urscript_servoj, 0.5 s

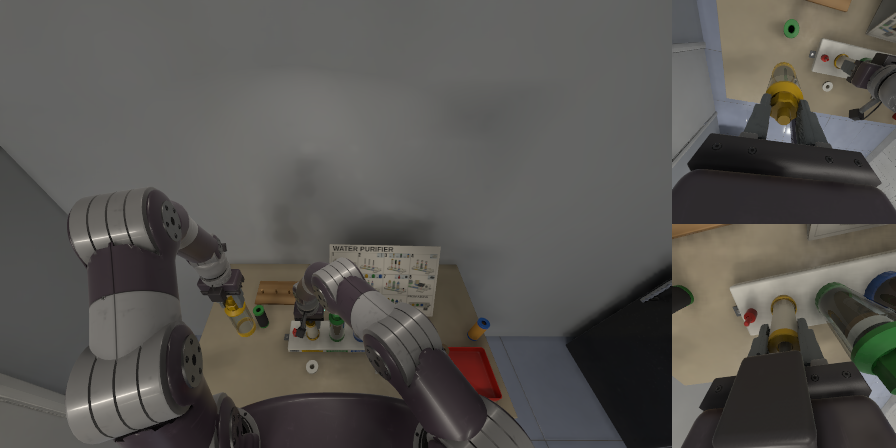R joints -37 73 19 61 -1 27 38, 433 92 120, 0 -1 -100, 1 -100 1, 38. L joints 18 17 30 104 1 29 162, 391 295 350, -1 -1 -100, 1 -100 1, 37. Torso joints 989. Base. Camera 25 3 1019, 71 0 -70, 1 -100 0
servoj([-0.6478, 1.2764, 0.3300, 1.0568, -0.0159, 0.4770, 0.6566]) # right
rq_move(152) # right
servoj([0.3110, 0.2999, 0.5300, 1.8159, 0.0114, 0.5016, 2.8292]) # left
rq_move(156) # left
set_torso([0.989])
set_base([0.000, 0.000, 0.0000])

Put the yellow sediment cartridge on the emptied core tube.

servoj([-0.6465, 1.2705, 0.3278, 1.0600, -0.0049, 0.4902, 0.6454]) # right
rq_move(103) # right
servoj([0.3109, 0.2989, 0.5298, 1.8166, 0.0113, 0.5020, 2.8294]) # left
rq_move(182) # left
set_base([0.000, 0.000, -0.0002])
